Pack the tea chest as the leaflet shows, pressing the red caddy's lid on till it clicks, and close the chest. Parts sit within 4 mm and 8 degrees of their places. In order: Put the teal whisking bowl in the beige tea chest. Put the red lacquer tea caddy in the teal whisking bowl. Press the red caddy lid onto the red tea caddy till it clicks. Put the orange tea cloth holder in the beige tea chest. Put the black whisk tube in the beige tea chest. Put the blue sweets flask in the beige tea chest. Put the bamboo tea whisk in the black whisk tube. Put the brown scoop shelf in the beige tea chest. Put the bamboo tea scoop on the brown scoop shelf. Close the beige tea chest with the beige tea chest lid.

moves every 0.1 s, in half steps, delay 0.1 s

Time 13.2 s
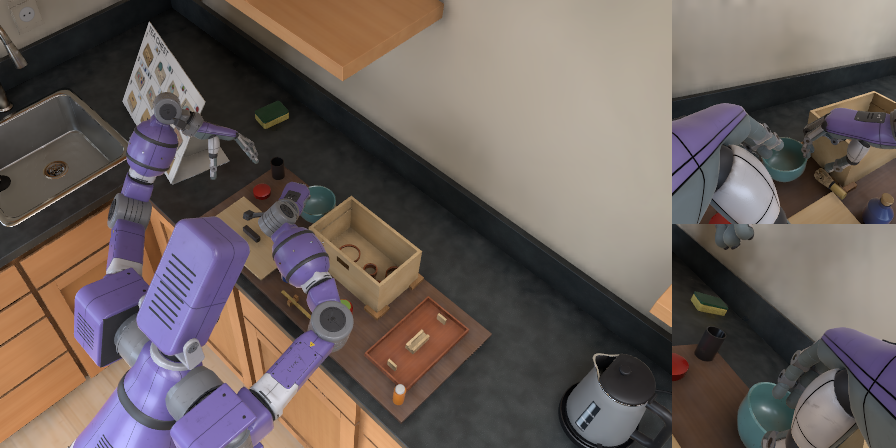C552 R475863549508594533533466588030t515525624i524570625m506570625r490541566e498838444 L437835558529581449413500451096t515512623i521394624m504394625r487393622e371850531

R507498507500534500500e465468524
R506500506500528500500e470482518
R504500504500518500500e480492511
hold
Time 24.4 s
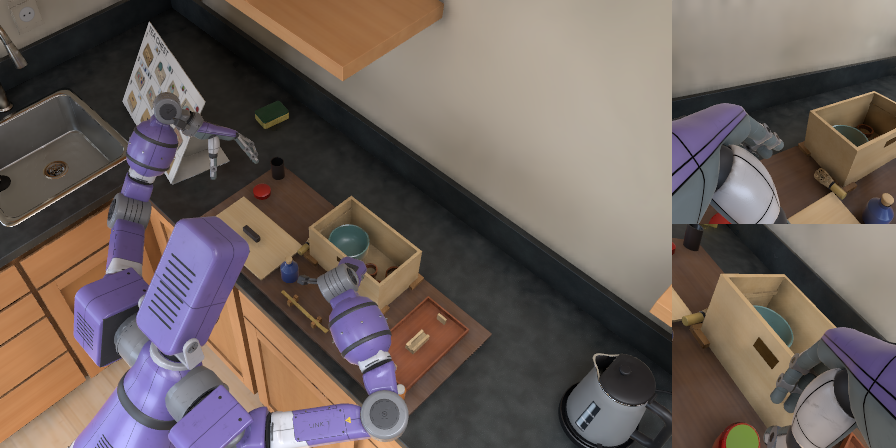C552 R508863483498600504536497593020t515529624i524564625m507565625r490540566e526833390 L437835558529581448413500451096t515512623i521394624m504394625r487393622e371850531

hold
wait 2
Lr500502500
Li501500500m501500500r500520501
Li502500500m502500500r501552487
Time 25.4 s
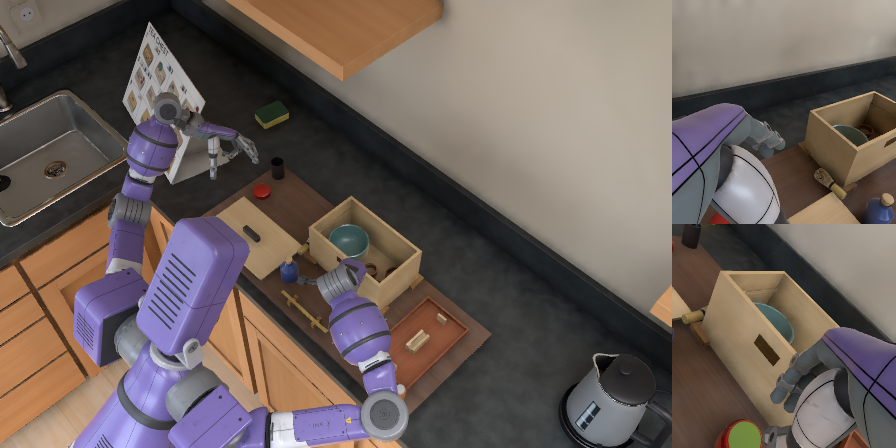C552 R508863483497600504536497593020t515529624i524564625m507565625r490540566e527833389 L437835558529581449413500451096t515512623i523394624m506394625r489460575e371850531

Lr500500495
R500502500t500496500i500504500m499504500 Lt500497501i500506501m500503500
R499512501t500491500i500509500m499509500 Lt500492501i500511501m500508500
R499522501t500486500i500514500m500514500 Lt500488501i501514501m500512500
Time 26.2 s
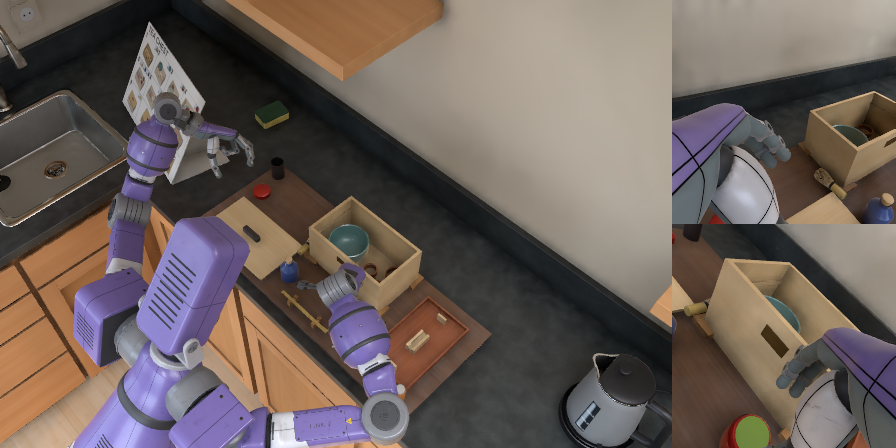C552 R508869483497600504536497593058t515511624i524584625m506584625r490540566e527835389 L437835558529581448413500451070t515496624i524411626m506411625r490460567e371849531

R499530501 Lt500493500i500504500m500501500r500500499
R499530501 Lt500498500i500501500m500503500
R499534501 Lt500494500i500502500m500504500
R499536501 Lt500501500i500499500m500501500
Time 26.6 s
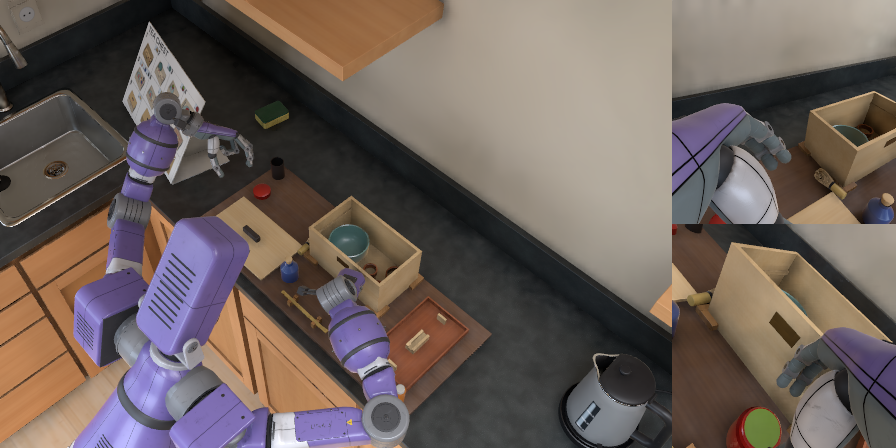C552 R507875484497600504536497593060t515510624i524584625m506585625r490540566e527838389 L437835558529581449413500451063t515492624i524414626m506413625r490460566e371849531

R499538501 Li500499500
R500536500 Li500499500
R500522500
hold
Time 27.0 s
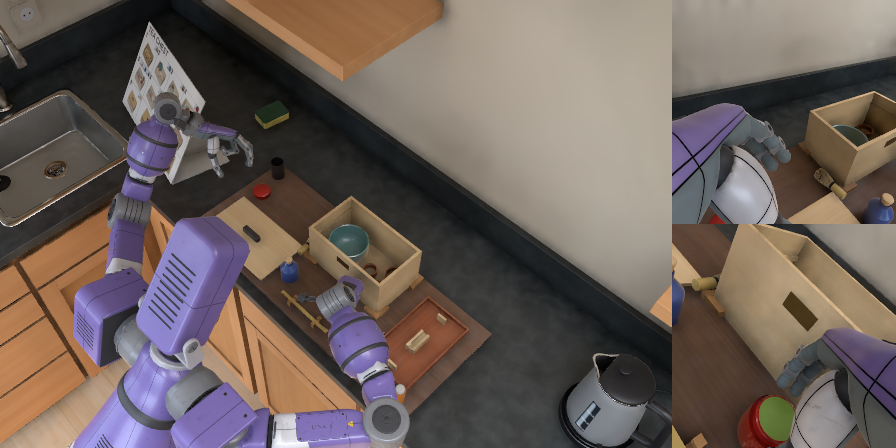C552 R507883484497600504536497593060t515509624i524584625m506585625r490540566e527842389 L437835558529581449413500451064t515492624i524413626m506413625r490460566e371849531

hold
Rt500505500i500496500m500497500
Rt500510500i500491500m500492500
Rt500513500i500487500m500488500
Rt500511500i500488500m500488500
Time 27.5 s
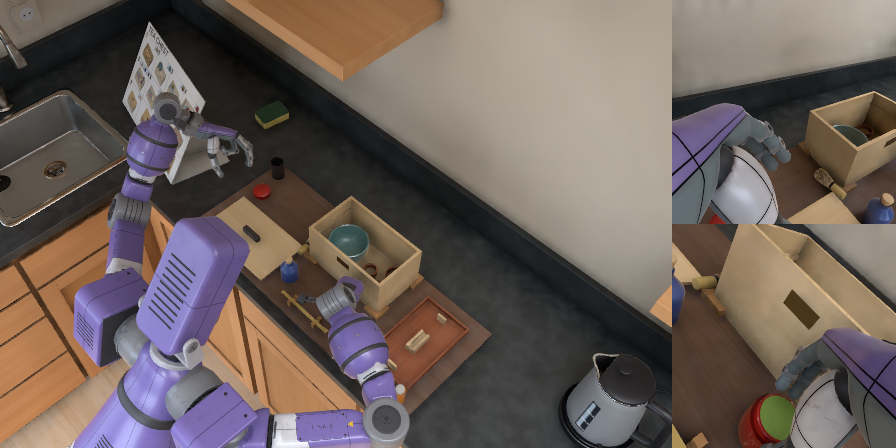C552 R507883484497600504536497593048t515516624i524578625m506579625r490540566e527843389 L437835558529581449413500451064t515492624i524413626m506413625r490460566e371849531

Rt500499500i500500501m500499500
R500502500t501504499i499501500m500500499r500500499
R500498500t501508498i499499499m500499498r500500497
R500476503t501511499i499494499m500495499
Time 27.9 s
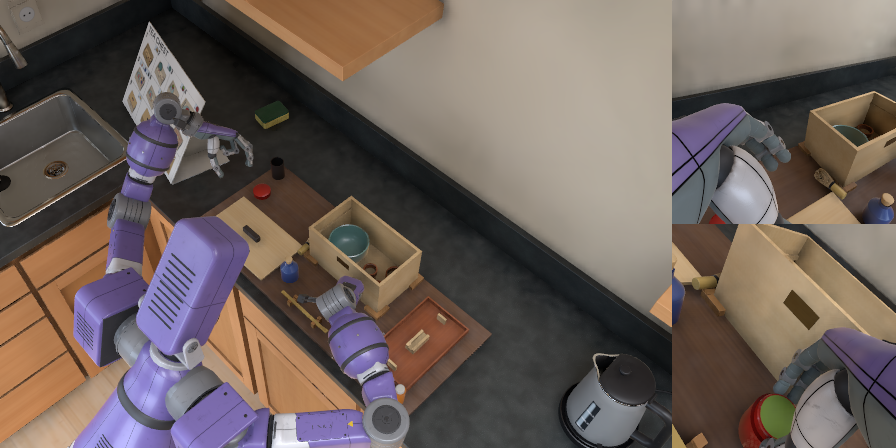C552 R507883484497600504536497593041t515519624i524575626m506575625r490540565e527843389 L437835558529581449413500451064t515492624i524413626m506413625r490460566e371849531

R500448506t501511499i500493499m500493499r500500497
R501422510499498499500t500511498i500493499m500492498r500500497e499456513
R503406514t500512498i499493499m500492498r500500497e496446521
R503398517500498500500t501514497i499493499r500500497e494448525
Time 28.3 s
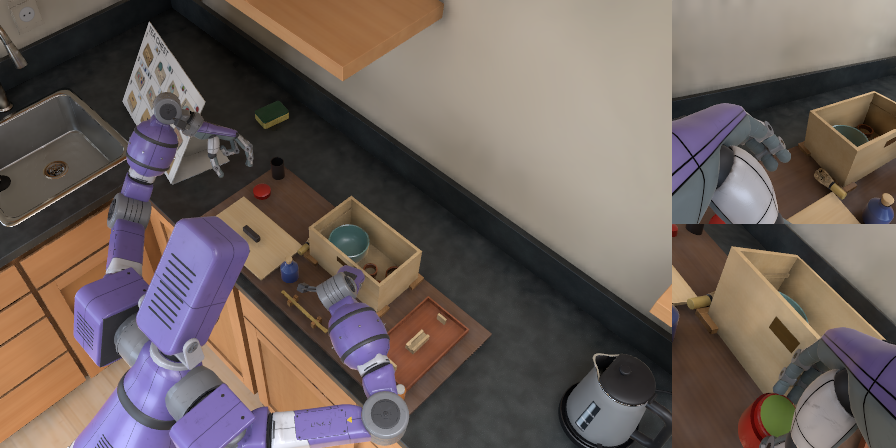C552 R508871485498600503536498593039t515520624i524574625m506575625r490540561e527838390 L437835558529581449413500451064t515492624i524413626m506413625r490460566e371849531

R500402520i499493499m500491498r500501497e491454525
R501408533500496500500
R505422551r500501498
R510452575500494500500
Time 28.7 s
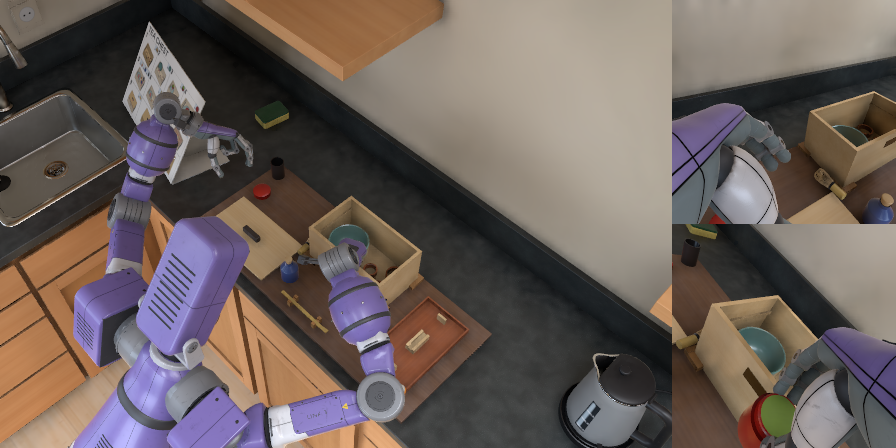C552 R508850491497600503534498594039t515520624i524573625m506575626r490541558e525827397 L437835558529581449413500451064t515492624i524413626m506413625r490460566e371849531

R511482593501492499500
R511498602501494499500r500501499
R509502603501494499500
R509502600501494499500
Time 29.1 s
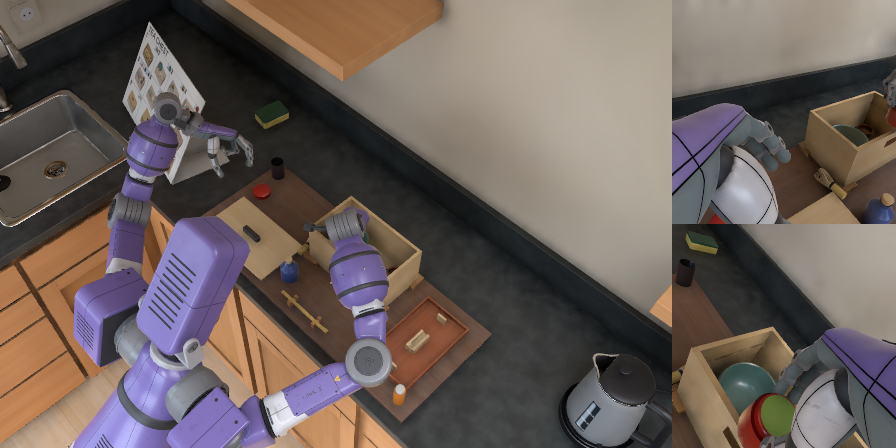C552 R510846511497600503529498596039t515520624i524573625m506574626r490542556e519824414 L437835558529581449413500451064t515492624i524413626m506413625r490460566e371849531

R510502592501494499500
R508502574501496499500
R505502554501496499500
R506500528
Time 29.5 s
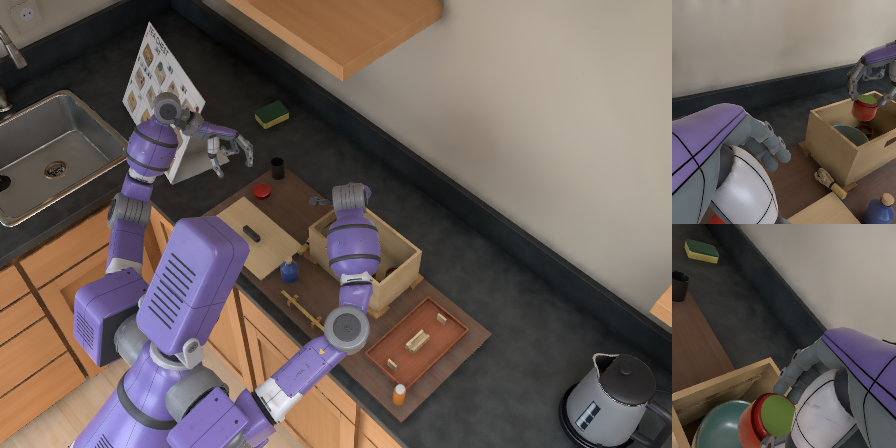C552 R512846529497600502525498597039t515520624i524573625m506574626r490542556e508823432 L437835558529581449413500451064t515492624i524413626m506413625r490460566e371849531

hold
hold
hold
R499528499500500497500e511508489
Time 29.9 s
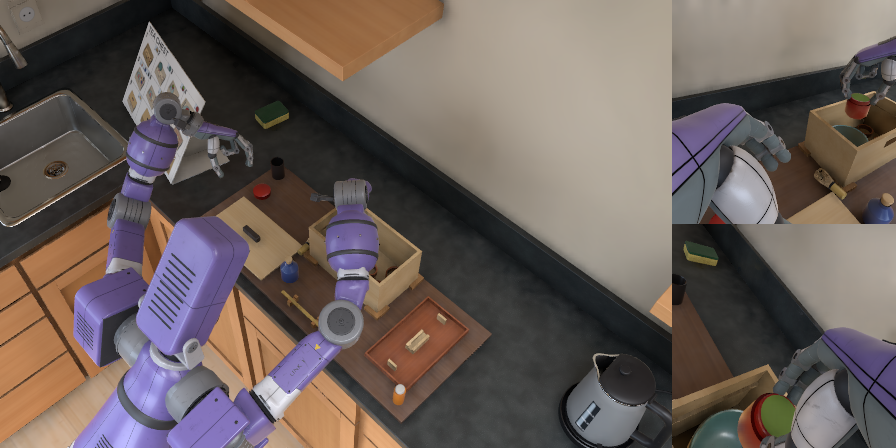C552 R512846531497600503524498597039t515520624i524573625m506574626r490542556e505823436 L437835558529581449413500451064t515492624i524413626m506413625r490460566e371849531

R499556499
R500578497500500497500
R500586500
R500590500t501512498i499494499m500492498r499501499
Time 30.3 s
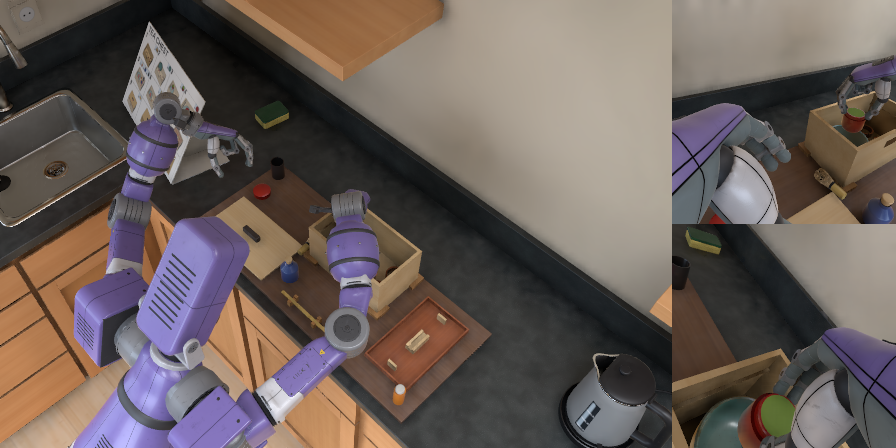C552 R512858531500600503524497597039t515520624i524573625m506574626r490542556e508827433 L437835558529581449413500451064t515492624i524413626m506413625r490460566e371850531

R500582500t501510498i499495499m500494498
R500560500e507526496
R500542500e504514496
R500528500t501511498
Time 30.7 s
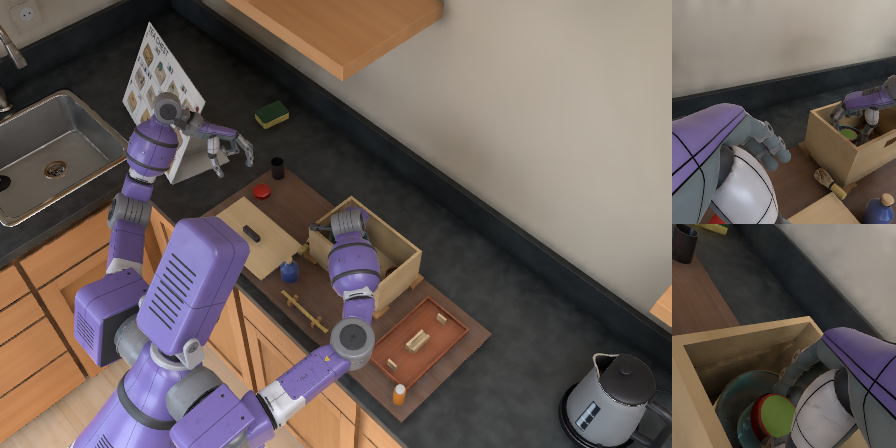C552 R512874531500600503524497597039t515520624i524573625m506574626r489543555e511836432 L437835558529581449413500451064t515492624i524413626m506413625r490460566e371850531

R499524499
R500514500
hold
hold
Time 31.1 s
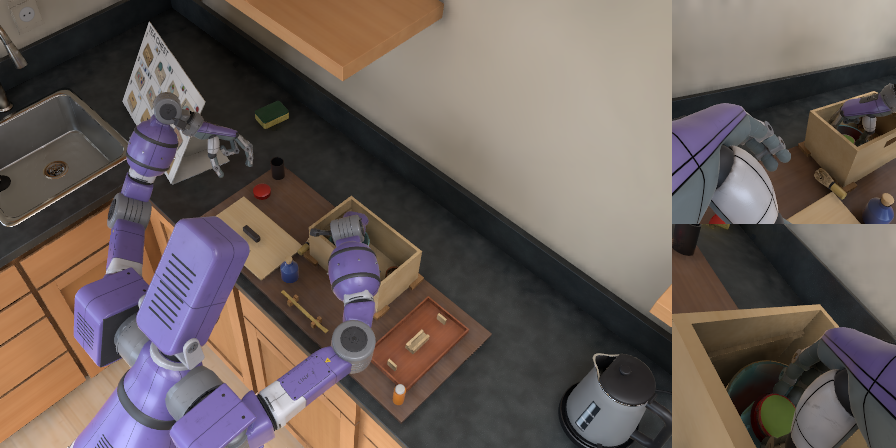C552 R512878531500600503524497597039t515520624i524573625m506574625r489543555e511839431 L437835558529581449413500451064t515492624i524413626m506413625r490460566e371850531

hold
Rt500505499i500498499m500497499 L506516511507504504500
Rt500499500i500499500m500499500 L511532526516508507500
R500502500i500501500m500501500 L520548540524510510500
R500498500t500499500i500502500m500502500 L524560547530512510500
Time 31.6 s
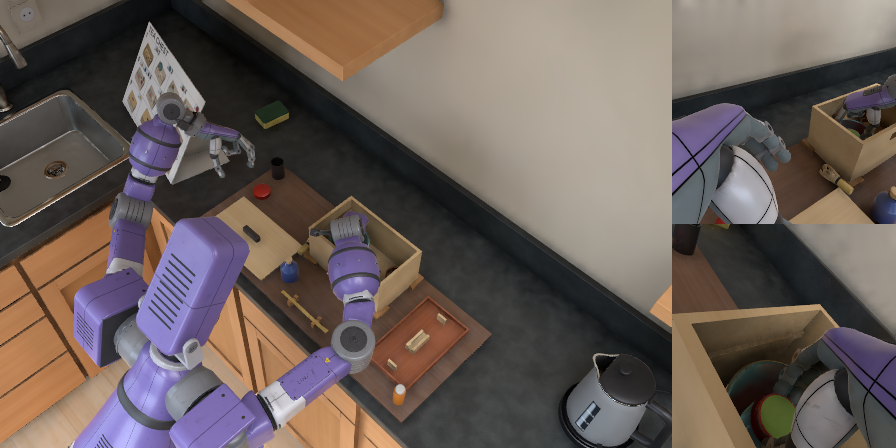C552 R512878531500600503524497597040t515519624i524574625m506574625r489543555e511839431 L438838561525584452411501454064t515492624i524413626m506413625r490460566e373849531

R501476499t500499500 L524566550531514511500
R501450499 L524568552532514513500
R500422500m500501500r500499503 L525566551532514513500
R500404497r500499505 L524566550534514511500
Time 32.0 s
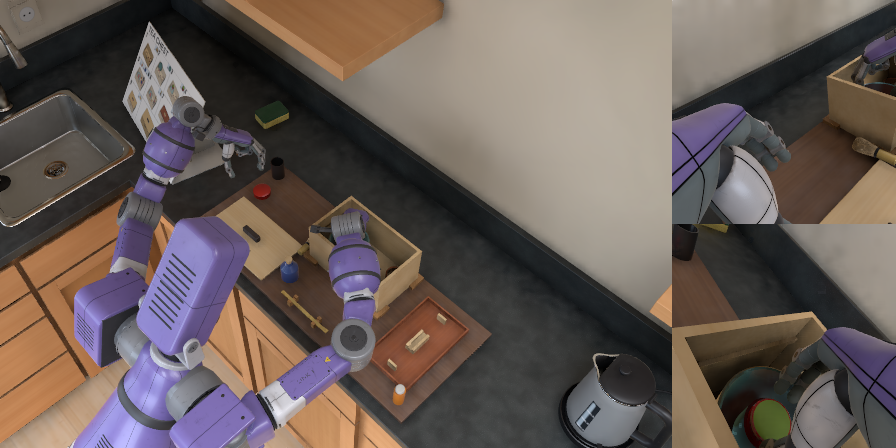C552 R512873530499600503524497597043t515518624i524576625m506576625r489543555e511836431 L443853572513595470407502463064t515492624i524413626m506413625r490460566e378850531

R503394489500502500500r501499505 L522566548534512511500
R507396473500506503500r501499505e497442489 L521562547531512511500i500501500
R517422444501510504500r500499505e523458455 L517548537523510509500
R527446414504514507500r500499504e547480420 L513534527517506506500
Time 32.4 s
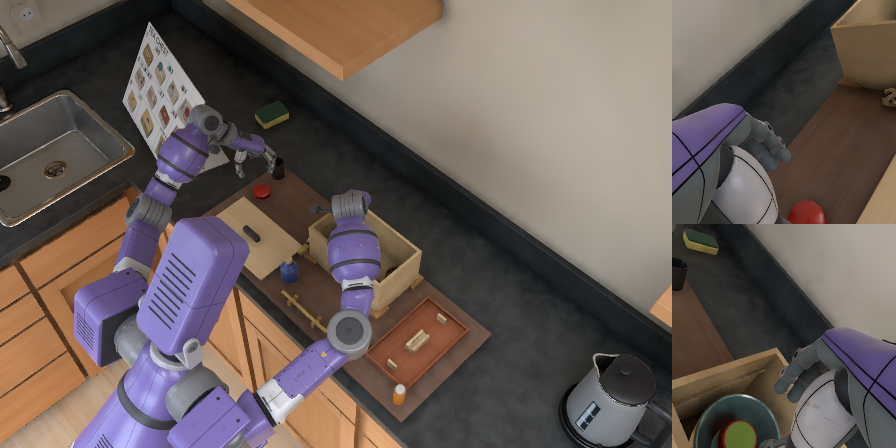C552 R513852528499600503526497596044t515517624i524576625m506577625r490542561e509826431 L447867584503600492404501473064t515492624i524413626m506413625r490460566e383852531

R532476395504516510500r500499503e556498403 L507516513511502503500
R532492390504518510500e551506393 L503504503
R532502390503518508500 L500500500500500500500
R534506387503518508500
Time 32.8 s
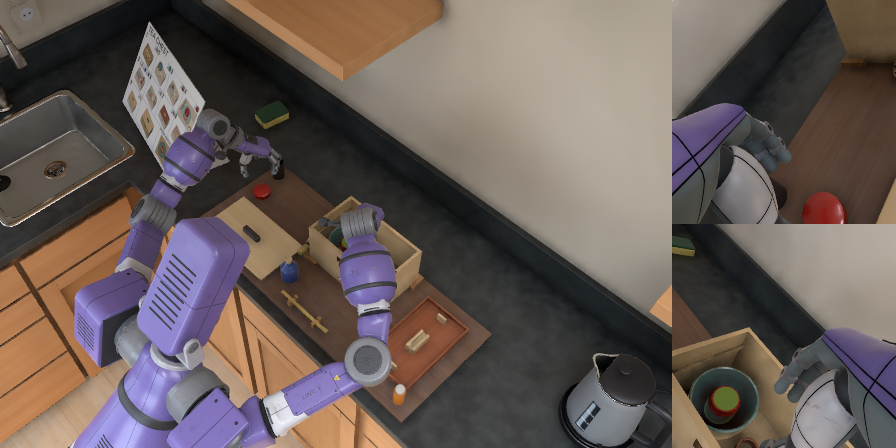C552 R519844508494600507537496593044t515517624i524576625m506577625r490540566e520824411 L449871588500600501403500476064t515492624i524414626m506413625r490460566e385853531

R534512390504518510500
R534516390504518510500
R534520390504518510500e508524385
R533524391503518508500e498520387
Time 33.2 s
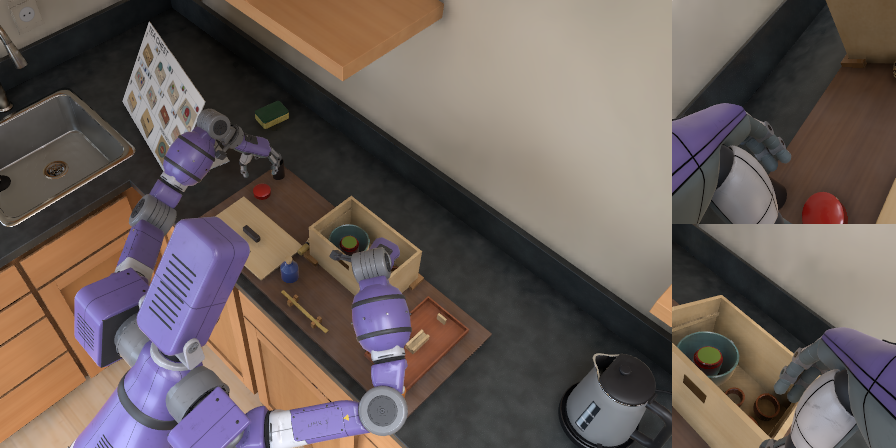C552 R526846484489599512550495587044t515517624i524576625m506577625r490540566e526829388 L449871588500600500403500476064t515492624i524414626m506413625r490460566e385853531

R532528393501518510500
R532530395503516508500
R533532391504516510500
R532532393504516510500
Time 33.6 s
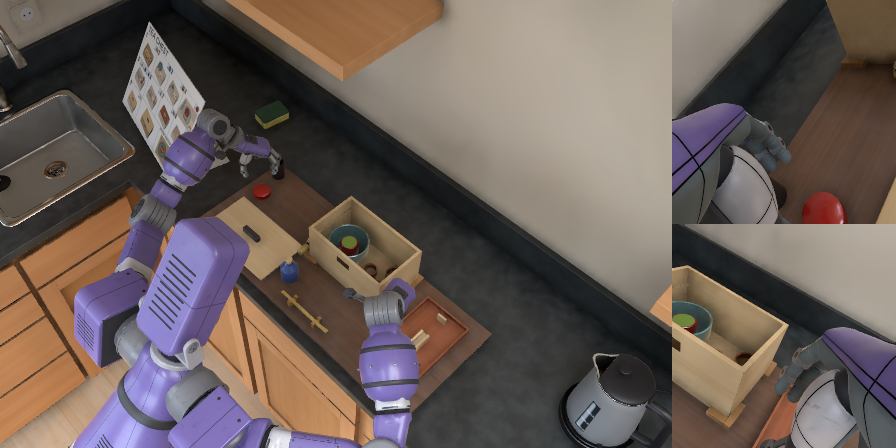C552 R533852461485597517561496579044t515517624i524576625m506577625r490540566e524834363 L449871588500600500403500476064t515492624i524414626m506413625r490460566e385853531

R532530393503518508500
R532530393503518508500
R532530395503516508500
R530530400503516508500
